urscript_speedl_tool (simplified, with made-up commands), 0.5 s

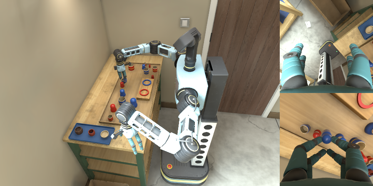R -220 989 1273, 0 100 -1, 33 -1 -94, 18, tips 19 -16 131, 19 18 131, -19 8 128, -19 -8 128. L -105 828 539, 0 100 0, -59 0 81, 112, tips 19 66 131, 19 -66 131, -19 -66 131, -19 66 131. Base. Camera 1139, -5 68 73, 100 7 0

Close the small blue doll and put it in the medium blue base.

right: speedl(in_tool([-0.014, -0.154, 0.050, 0.00, 0.00, 0.34]), a=5)
right: rq_move(248)
right: set_thumb([0.000, 0.000, 0.000])
right: set_index([0.000, 0.000, 0.000])
right: set_middle([0.000, 0.000, 0.000])
right: set_ring([0.000, 0.000, 0.000])
left: speedl(in_tool([-0.001, 0.000, 0.000, 0.00, 0.00, 0.00]), a=5)
left: rq_move(0)
left: set_thumb([0.000, 0.000, 0.000])
left: set_index([0.000, 0.000, 0.000])
left: set_middle([0.000, 0.000, 0.000])
left: set_ring([0.000, 0.000, 0.000])
set_base([0.000, 0.000, 0.000])
